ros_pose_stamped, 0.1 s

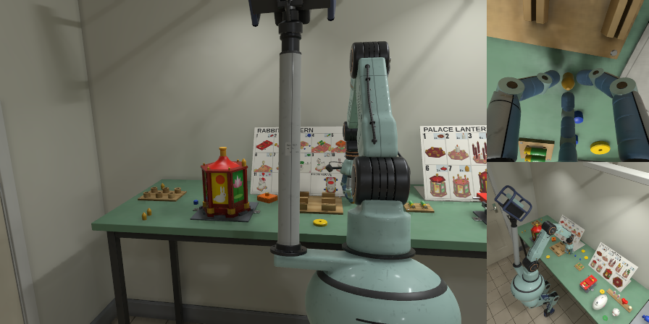R 449 40 825, -1 0 -100, 95 -31 -1, 25, tips 0 -20 146, 18 10 146, -18 11 146. Base. Camera -961 97 1274, 95 24 -21, 24 -97 -4
pose: {position: {x: 0.4493, y: 0.0397, z: 0.8246}, orientation: {x: -0.811, y: -0.586, z: 0.003, w: 0.002}}
gripper: {position: 0.0254}
thumb: {thumb_x: 0.0000, thumb_y: -0.0200, thumb_z: 0.1465}
index: {index_x: 0.0180, index_y: 0.0104, index_z: 0.1465}
middle: {middle_x: -0.0184, middle_y: 0.0108, middle_z: 0.1464}
base: {forward: 0.0000, left: 0.0000, turn_left: 0.000}

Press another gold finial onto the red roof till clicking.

pose: {position: {x: 0.4494, y: 0.0398, z: 0.8206}, orientation: {x: -0.811, y: -0.585, z: 0.003, w: 0.002}}
gripper: {position: 0.0171}
thumb: {thumb_x: 0.0000, thumb_y: -0.0150, thumb_z: 0.1465}
index: {index_x: 0.0140, index_y: 0.0084, index_z: 0.1465}
middle: {middle_x: -0.0144, middle_y: 0.0088, middle_z: 0.1463}
base: {forward: -0.0001, left: 0.0001, turn_left: 0.000}
